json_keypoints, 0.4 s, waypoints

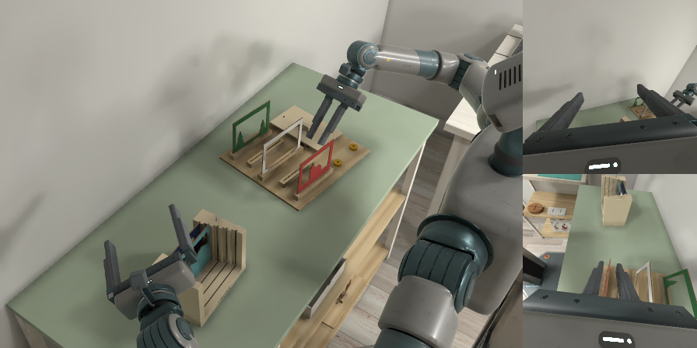R 537 -205 211, 10 67 -73, 99 -14 0, 30. L 569 436 408, 77 -63 -11, -54 -74 41, 128. Base. Camera 32 896 1223, 38 -61 -70, -83 -55 4
{"right": {"points": [525.0, -285.2, 299.5, 512.0, -201.2, 211.3, 561.3, -208.1, 211.5]}, "left": {"points": [476.5, 511.3, 422.0, 529.2, 381.6, 438.4, 608.9, 490.8, 378.2]}, "base": [0.0, 0.0, 0.000]}

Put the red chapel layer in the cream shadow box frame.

{"right": {"points": [520.5, -315.3, 277.4, 507.9, -231.7, 188.7, 557.1, -239.1, 188.7]}, "left": {"points": [476.6, 511.3, 421.5, 529.5, 381.7, 437.7, 609.1, 491.0, 377.6]}, "base": [-0.2, -0.1, 0.000]}
